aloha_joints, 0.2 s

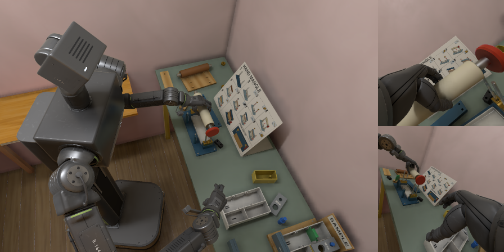R joints 52 56 -71 102 111 -36 -33, 483 -119 1093, -10 42 -90, 56 77 30, 67, tips 13 0 105, 20 79 106, 5 79 106, -8 34 55, -18 33 50. L joints -20 15 10 129 1 -50 27, 441 315 1049, 42 1 -91, -86 -32 -40, 41, tips 12 -11 105, 20 -65 105, 5 -65 105, -8 -37 47, -19 -35 42. Torso joints 927. Base. Camera 390 -439 2050, -1 55 -83, 100 8 3
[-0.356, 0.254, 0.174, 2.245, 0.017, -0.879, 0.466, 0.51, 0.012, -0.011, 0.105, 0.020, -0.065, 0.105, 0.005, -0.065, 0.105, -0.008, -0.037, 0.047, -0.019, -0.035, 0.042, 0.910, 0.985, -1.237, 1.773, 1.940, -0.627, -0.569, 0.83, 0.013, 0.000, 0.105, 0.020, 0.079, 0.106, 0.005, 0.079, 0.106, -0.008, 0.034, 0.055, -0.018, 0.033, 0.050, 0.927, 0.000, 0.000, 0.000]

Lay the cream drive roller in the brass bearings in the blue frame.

[-0.369, 0.238, 0.167, 2.205, 0.001, -0.823, 0.466, 0.33, 0.017, -0.052, 0.090, 0.018, -0.044, 0.100, 0.004, -0.045, 0.099, -0.008, -0.036, 0.047, -0.018, -0.035, 0.042, 0.910, 0.986, -1.237, 1.774, 1.941, -0.627, -0.570, 0.83, 0.013, 0.000, 0.105, 0.020, 0.079, 0.106, 0.005, 0.079, 0.106, -0.008, 0.034, 0.055, -0.018, 0.033, 0.049, 0.927, 0.000, 0.000, 0.000]
